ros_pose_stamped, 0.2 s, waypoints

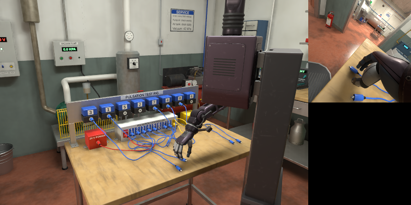R 228 -92 880, -8 10 -99, 45 89 5, 28, tips 12 19 104, 18 59 105, 3 60 105, -11 60 102, -23 62 91. Base. Camera -117 777 1414, 49 -83 -28, -86 -51 0
pose: {position: {x: 0.2278, y: -0.0924, z: 0.8798}, orientation: {x: -0.231, y: -0.971, z: -0.041, w: 0.053}}
gripper: {position: 0.0280}
thumb: {thumb_x: 0.0124, thumb_y: 0.0190, thumb_z: 0.1042}
index: {index_x: 0.0176, index_y: 0.0592, index_z: 0.1051}
middle: {middle_x: 0.0033, middle_y: 0.0600, middle_z: 0.1053}
ring: {ring_x: -0.0107, ring_y: 0.0602, ring_z: 0.1021}
little: {little_x: -0.0231, little_y: 0.0617, little_z: 0.0915}
base: {forward: 0.0000, left: 0.0000, turn_left: 0.000}

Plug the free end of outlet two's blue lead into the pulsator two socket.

pose: {position: {x: 0.2282, y: -0.0849, z: 0.8691}, orientation: {x: -0.248, y: -0.967, z: -0.044, w: 0.048}}
gripper: {position: 0.0279}
thumb: {thumb_x: 0.0123, thumb_y: 0.0192, thumb_z: 0.1042}
index: {index_x: 0.0175, index_y: 0.0597, index_z: 0.1050}
middle: {middle_x: 0.0033, middle_y: 0.0601, middle_z: 0.1051}
ring: {ring_x: -0.0101, ring_y: 0.0606, ring_z: 0.1017}
little: {little_x: -0.0229, little_y: 0.0617, little_z: 0.0917}
